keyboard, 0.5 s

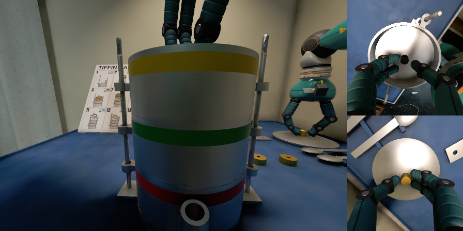R 391 112 364, 0 100 0, -85 0 53, 19, tips 0 -18 146, 12 18 147, -12 18 147. L 21 -46 161, -1 100 1, 36 1 -93, 21, tips 0 19 145, 12 -18 146, -12 -19 146. Base. Head 16 11. Camera 152, 0 18 98, 100 0 0

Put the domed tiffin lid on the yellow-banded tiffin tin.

R> x19 thumb 0 4 0 index 0 -6 0 middle 0 -4 0 L> d23 r19 w69 q18 z2 thumb 0 1 0
